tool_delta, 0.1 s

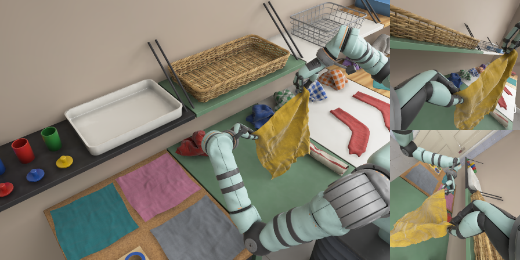R 329 644 954, -6 98 20, -98 -2 -22, 0, tips 12 32 105, 16 41 105, 2 37 105. L 169 759 860, 84 51 19, 23 -2 -97, 0, tips 12 -33 105, 20 -37 104, 3 -38 104. Base. Camera 1028, -3 65 76, 100 4 0

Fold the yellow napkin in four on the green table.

R498497509504503517501t502516494i500490496m501496498 L504502490506494497500t502481493i496507496m500503498 B500500500
